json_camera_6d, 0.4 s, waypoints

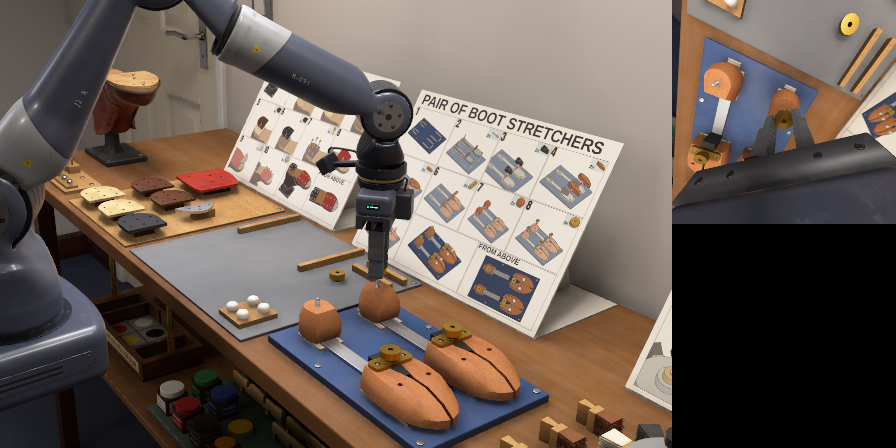R 60 58 1203, -1 93 36, 22 -35 91, 25. Base. Camera 577, 2 -93 -36
{"arm": {"position": [0.060, 0.058, 1.203], "rotation": [-0.975, -0.090, 0.204, 0.222, -0.347, 0.911], "gripper": 0.025}, "base": [0.000, 0.000, 0.000]}

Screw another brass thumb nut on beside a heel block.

{"arm": {"position": [0.060, 0.060, 1.205], "rotation": [-0.975, -0.088, 0.206, 0.224, -0.346, 0.911], "gripper": 0.000}, "base": [0.000, -0.001, 0.000]}
